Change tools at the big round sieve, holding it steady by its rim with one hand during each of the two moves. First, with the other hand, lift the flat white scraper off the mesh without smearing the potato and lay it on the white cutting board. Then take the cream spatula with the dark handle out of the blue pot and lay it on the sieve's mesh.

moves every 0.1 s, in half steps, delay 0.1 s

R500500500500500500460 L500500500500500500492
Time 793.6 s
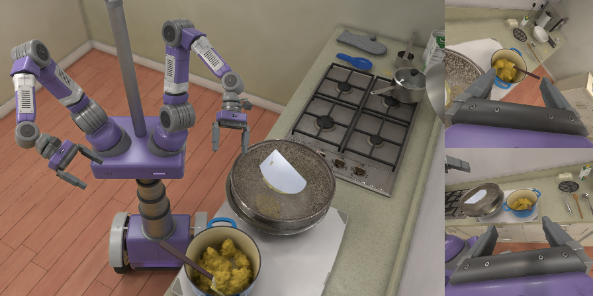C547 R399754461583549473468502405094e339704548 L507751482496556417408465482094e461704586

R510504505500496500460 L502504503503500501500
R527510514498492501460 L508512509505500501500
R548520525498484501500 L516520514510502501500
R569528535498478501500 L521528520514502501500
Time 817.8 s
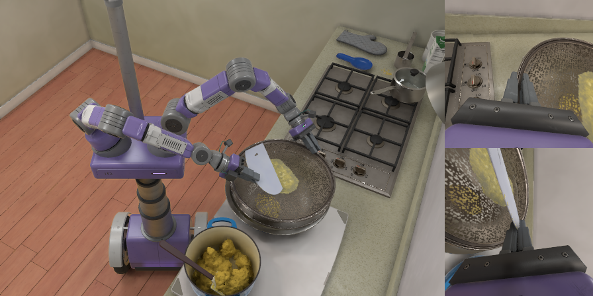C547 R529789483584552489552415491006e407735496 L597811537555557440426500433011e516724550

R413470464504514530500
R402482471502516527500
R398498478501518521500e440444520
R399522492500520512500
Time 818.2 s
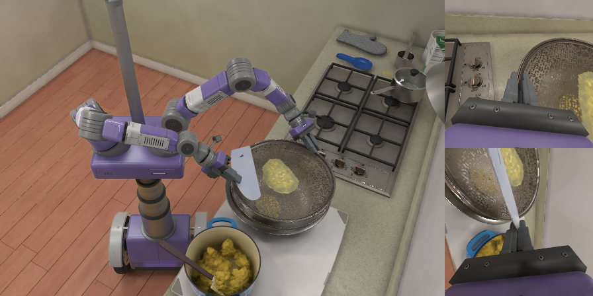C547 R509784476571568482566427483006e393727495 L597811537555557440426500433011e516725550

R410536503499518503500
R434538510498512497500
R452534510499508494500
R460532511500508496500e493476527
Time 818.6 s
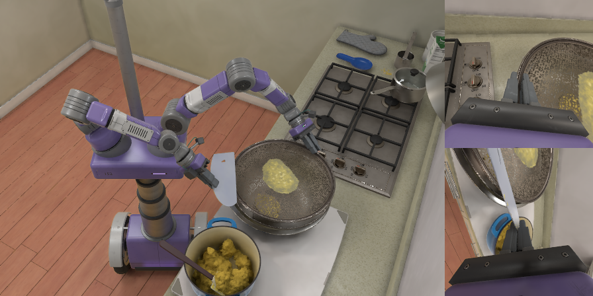C547 R494790476568569474565428477006e387717503 L597811537555557440426500433011e516725550

R456536513500508496500e474502488
R446544515499510494500e452528452
R436550518496512490500e446540442
R436560518494512487500
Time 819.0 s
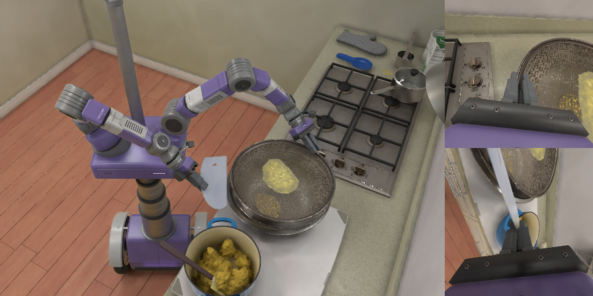C547 R483798479568566469561425474006e381717502 L597811537555557440426500433011e516724550

R440570518492512486500
R469578510489510486500
R500584500489506486500
R528584492487502487500
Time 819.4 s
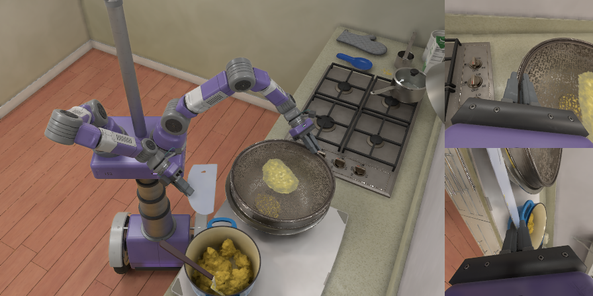C547 R472815483572556458550417474006e377738483 L597811537556557440426500432011e516725550

R548578487487500489500
R559574485485498491500
R562570483485498491500
R564568482486498492500
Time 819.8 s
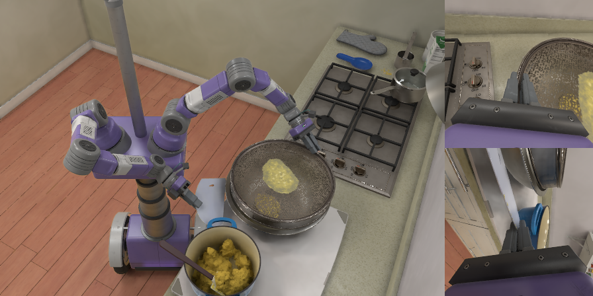C547 R481830480575547453543412481006e387755477 L597811537556557440426500432011e516724550

R562564479486498492500
R553546472485496491500
R544522464485496491500
R535506469490498495500
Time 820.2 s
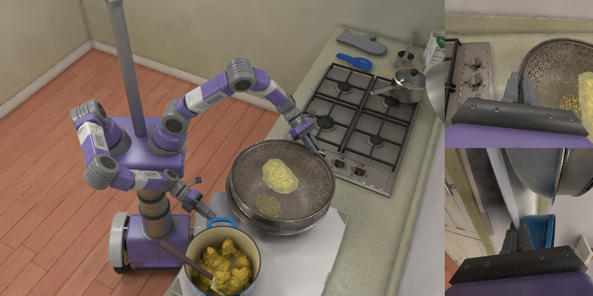C547 R494843476579536450537408492006e398773477 L597811537555557440426500432011e516724550

R526502482495500496500
R522502489
R518506496
R512506500
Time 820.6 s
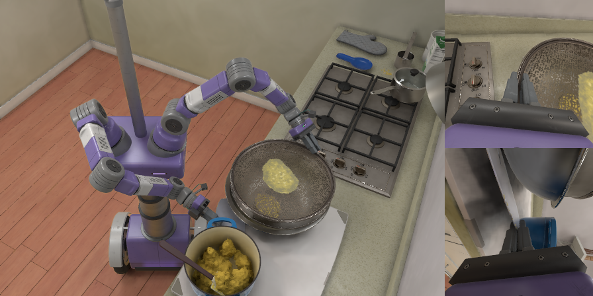C547 R500845471580531449534406497006e401777478 L597811537555557440426500432011e516724550

R504502500
hold
hold
R500500500498500501528
hold
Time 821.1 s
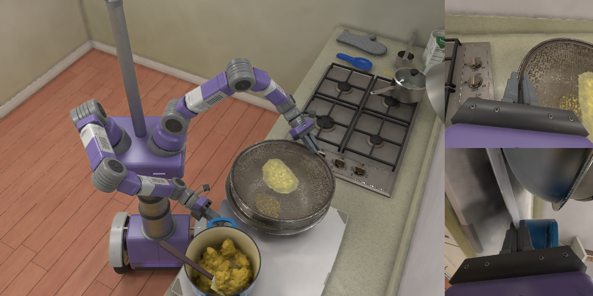C547 R501845471580531449534406497006e403778479 L597811537555557440426500432011e516724550

R500500500500500500500
hold
hold
hold
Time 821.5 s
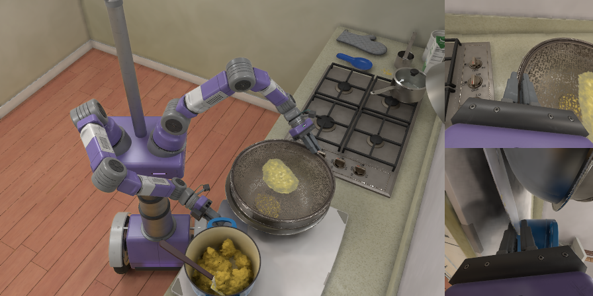C547 R501845471580531449535406497020e403777479 L597811537555557440426500432011e516724550

hold
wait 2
R500502500
R499502498503500501500
R499502498508502505500
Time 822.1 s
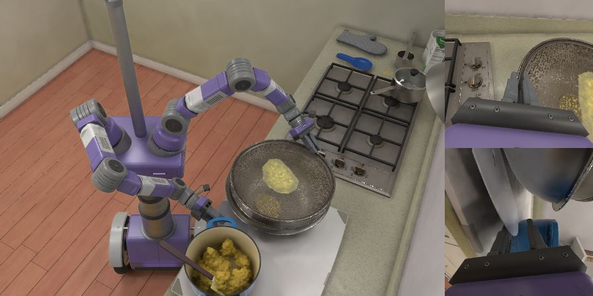C547 R501846471580532449535406496034e403778479 L597811537555557440426500432011e516724550

R499504498511506510500
R500508500518508515500
R499512498523510519500
R500514496526512519500
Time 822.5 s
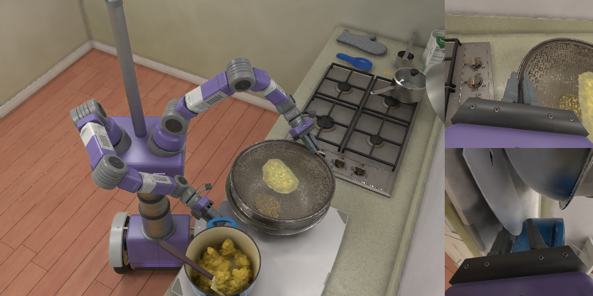C547 R501847470573546450543412483034e404772480 L597811537555557440426500432011e516724550

R499514498527512521500
R497512499527512521500
R492510502524512520500
R483508510521510520500
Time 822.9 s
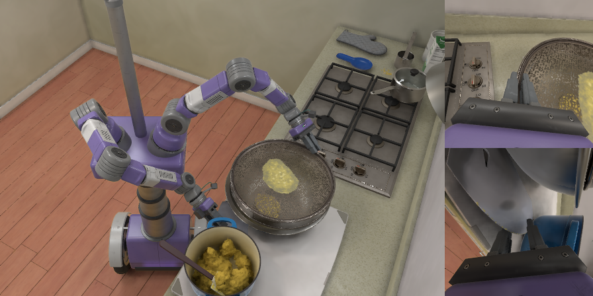C547 R500850470561565454553424462034e408764483 L597811537556557440426500432011e516724550

R474508518519508519500
R469508522517508520500
R467504523513508518500
R470498523510506513500
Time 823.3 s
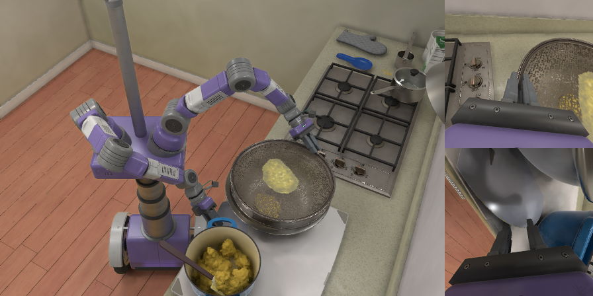C547 R494851475548578460560437450034e410757486 L597811537556557440426500432011e516724550

R467490518507506507500
R459476506508508502500
R451462493512514497500
R446454472516522495500 L500500500
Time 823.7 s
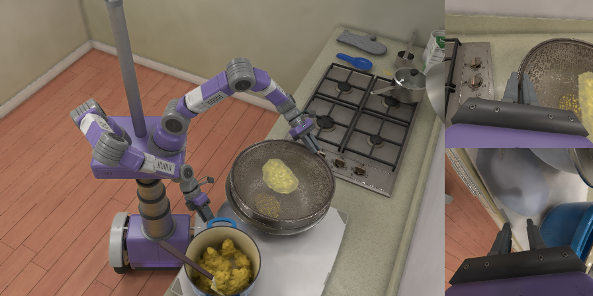C547 R486846476544582463558442442034e404750486 L597811537556557440426500432011e516724550

R446450458519528493500
R453446449521528492500e431464491
R460442447521528492500e439468495
R468440444521528492500e449470501
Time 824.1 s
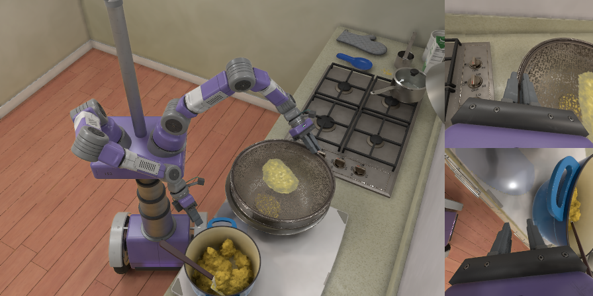C547 R476836468542584466543448426034e393743484 L597811537556557440426500432011e516725550

R475440443519528493500e453478500
R478440441519528493500
R479440443521530492500
R479440443521530492500
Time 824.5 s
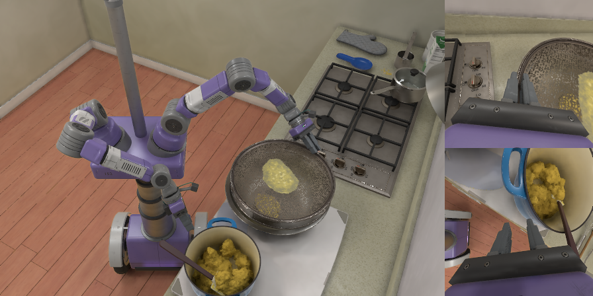C547 R470823455540587470522459412034e382738484 L597811537556557440426500432011e516725550

R479442443521528492500
R479440443521528492500
R479444443519528493500
R478450445519528493500
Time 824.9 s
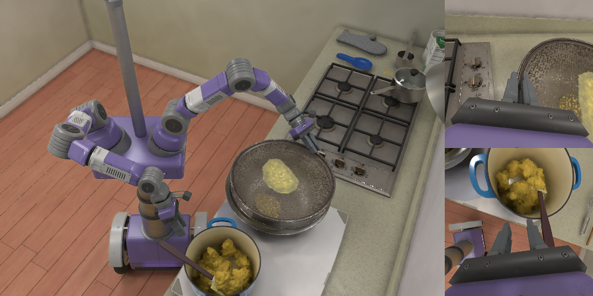C547 R466810443539589475500473404034e375738483 L597811537556557440426500432011e516725550

R475458452521530492500
R473468456521530492500
R472480461518528491500
R471490468516526492500
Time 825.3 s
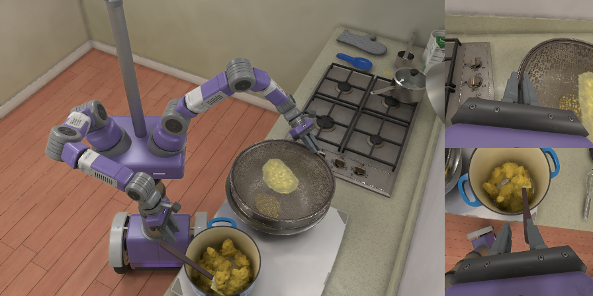C547 R460801432539590480478488403034e373740481 L597811537556557440426500432011e516725550

R475498478515522493500
R482502485511516495500
R488502491506510499500
hold
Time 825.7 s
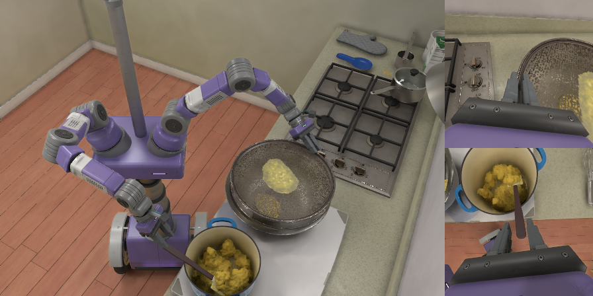C547 R455801428541590483463500407034e370742480 L597811537556557440426500432011e516725550

R499500498500500500500
hold
hold
R512514497500500500522
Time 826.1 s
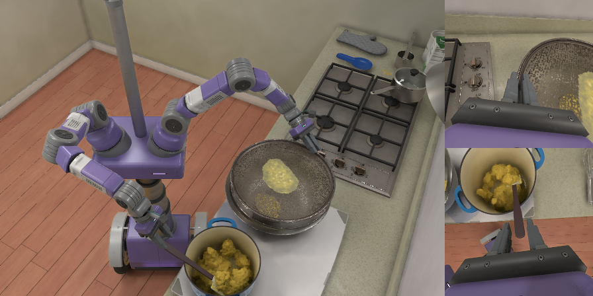C547 R455801427541590483463500407034e370742480 L597811537556557440426500432011e516725550

R522528494
R525538492
R524540493
R517536494
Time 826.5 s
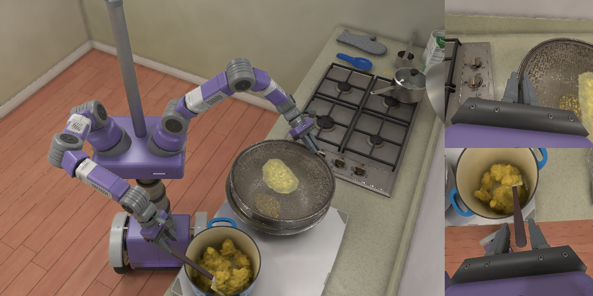C547 R460808426541590484463500407054e375747478 L597811537556557440426500432011e516725550

R511530495500498500500
R505528497
R502524499
R500514500
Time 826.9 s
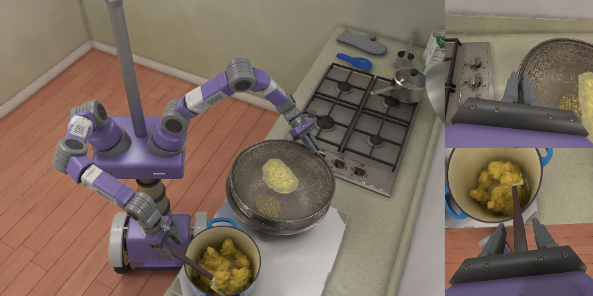C547 R461815425541590484464500407056e377751477 L597811537556557440426500432011e516725550

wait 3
R500500500500500500460
R500500500500500500460
R500500500500500500460
hold
hold
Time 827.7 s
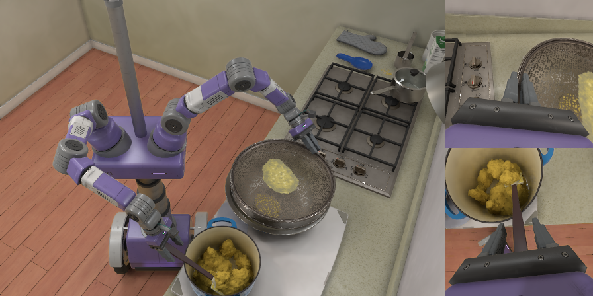C547 R461815425541590484463500407056e377751477 L597811537556557440426500432011e516725550

R500500500500500500460
R500500500500500500470
hold
hold
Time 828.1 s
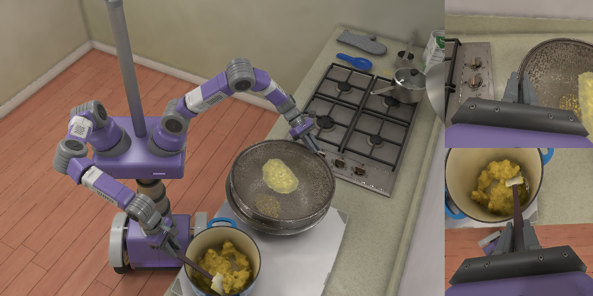C547 R461815425541590484464500407022e377751477 L597811537556557440426500432011e516725550

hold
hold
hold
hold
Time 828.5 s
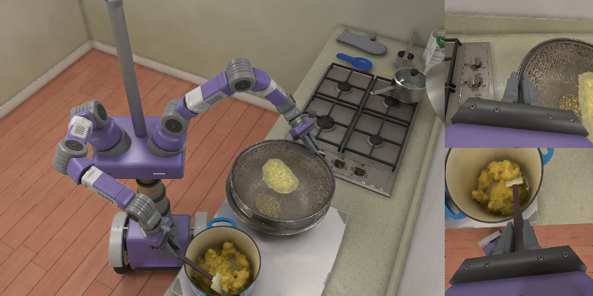C547 R461815425541590484464500407021e377751477 L597811537556557440426500432011e516725550

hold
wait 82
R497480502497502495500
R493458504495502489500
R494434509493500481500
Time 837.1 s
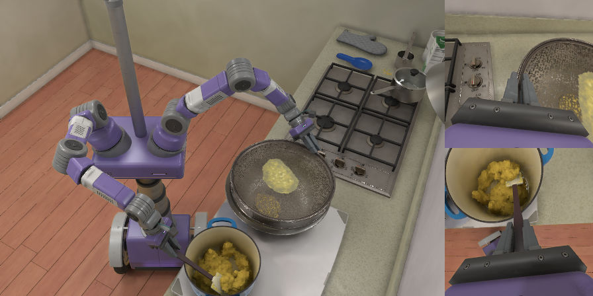C547 R461814425541590483463500407021e376750477 L597811537556557440426500432011e516725550

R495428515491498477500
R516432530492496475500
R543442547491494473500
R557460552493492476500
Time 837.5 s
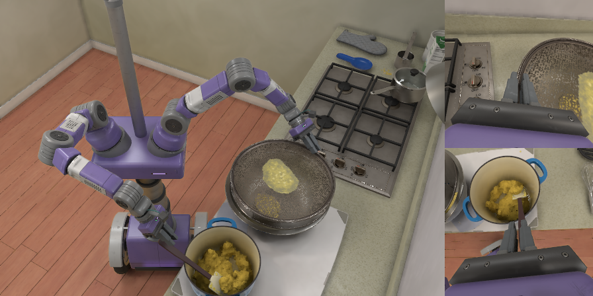C547 R461800429555581479464500407005e366743480 L597811537556557440426500432011e516725550

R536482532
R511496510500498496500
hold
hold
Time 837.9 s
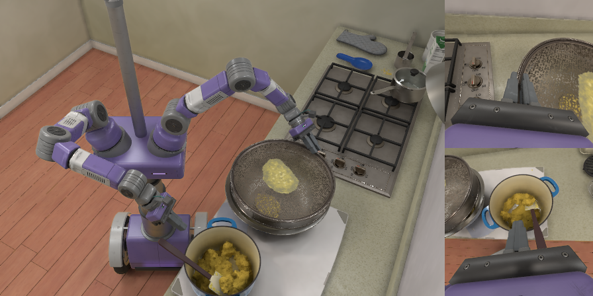C547 R469794436564573478467500405000e364740482 L597811537556557440426500432011e516725550

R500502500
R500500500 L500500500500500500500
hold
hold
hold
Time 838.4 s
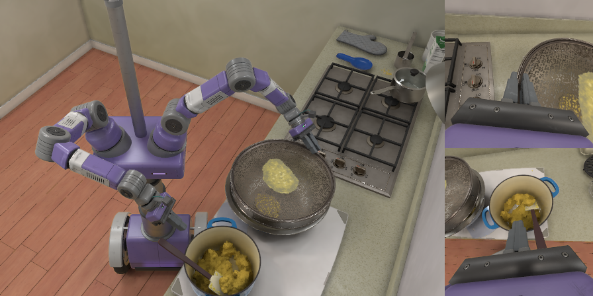C547 R469794436565573478467501405000e364740481 L597811537556557440427500432011e516724550

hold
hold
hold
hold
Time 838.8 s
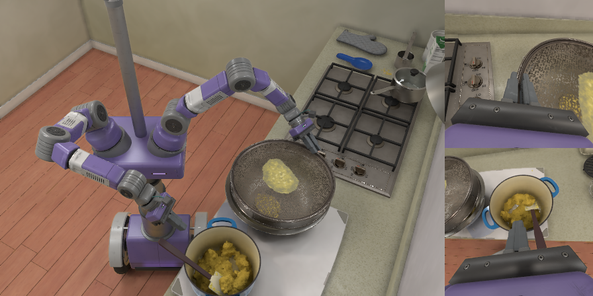C547 R469794436565573478467500405000e364740481 L597811537556557440427500432011e516724550

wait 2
R496512493501502506540
R492524484505504511540
R488536477506504517540
R484546470509506523540
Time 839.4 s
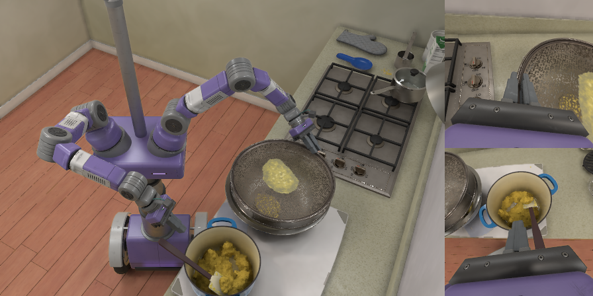C547 R468797434561576478466501406005e366741481 L597811537556557440427500432011e516724550

R482552467508506525537
R483550468507506524500
R487544475507504519500
R492538484506504513500
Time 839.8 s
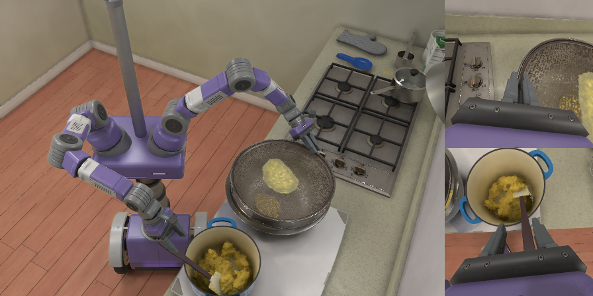C547 R464807428546587481462500407056e375747478 L597811537556557440427500432011e516724550

R495534491
R499530498499500503500
R500526500
R502524499
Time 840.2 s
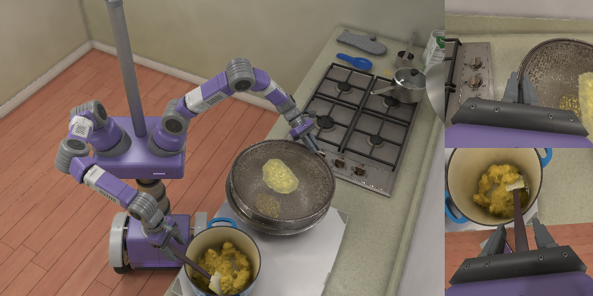C547 R463815425540590483461500408056e378751477 L597811537556557440427500432011e516724550

R500514500
R500504500
hold
hold
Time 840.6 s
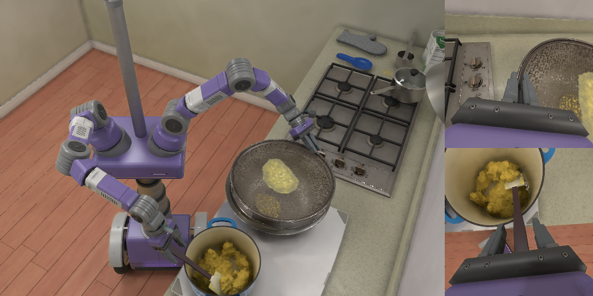C547 R463818425540590483461500408056e379752477 L597811537556557440427500432011e516724550

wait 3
R500500500500500500460
R500500500500500500460
R500500500500500500460
hold
hold
R500500500500500500460
R500500500500500500468
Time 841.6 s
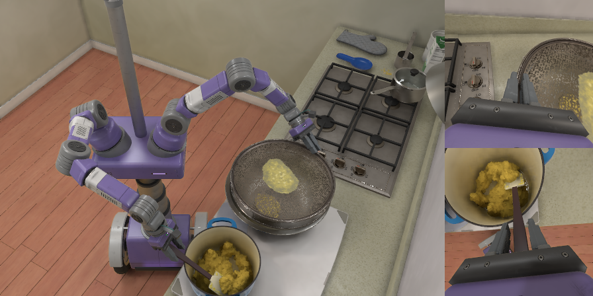C547 R463818425540590483461500408032e379752477 L597811537556557440427500432011e516724550

hold
hold
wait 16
R495488503499500498500
R490478504
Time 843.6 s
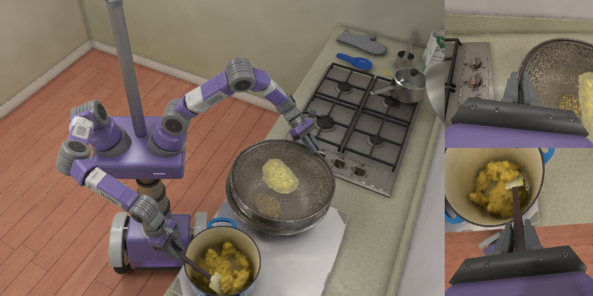C547 R463818425540590483461500408025e378752477 L597811537556557440427500432011e516724550

R490468504499500494500
R491466505498500492500
R492456502494500487500
R495452503493500485500
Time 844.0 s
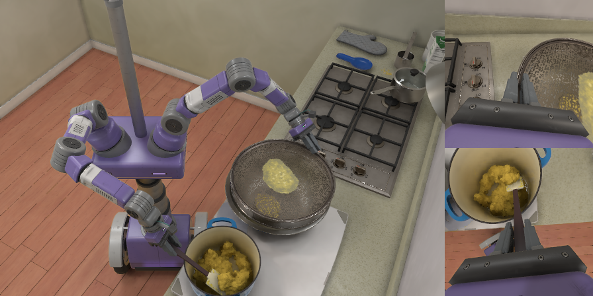C547 R461812426542589482461500408025e375749478 L597811537556557440427500432011e516724550

R494456501494500487500
R498464501495500489500
R500480500498500492500
R500494500
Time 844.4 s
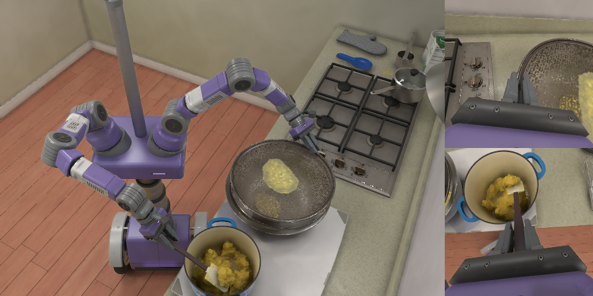C547 R460802427551583478461500408025e368744479 L597811537556557440427500432011e516724550

hold
hold
hold
hold
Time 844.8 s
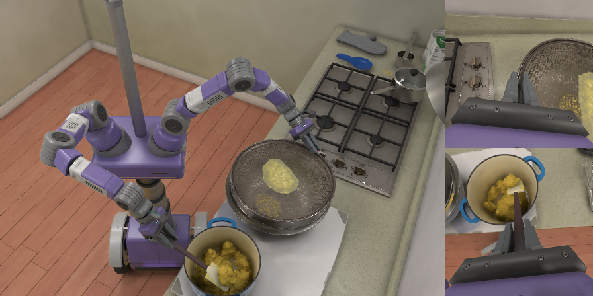C547 R460802426551583478461500408025e367744479 L597811537556557440427500432011e516724550

R502494503498500492500
R503488505493498485500
R507478507490496476500
R510472513488494470500
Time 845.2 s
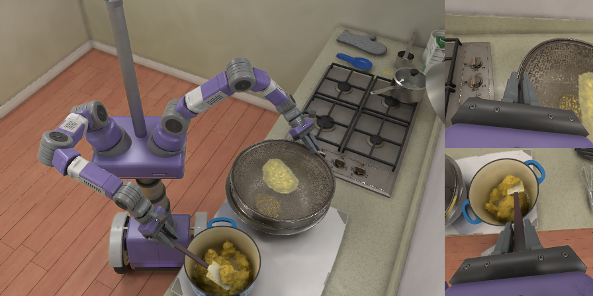C547 R461801427556580477461500408025e365744480 L597811537556557440427500432011e516724550

R513474520489492467500
R514478527489490467500
R515484533490486469500
R515488536491484470500
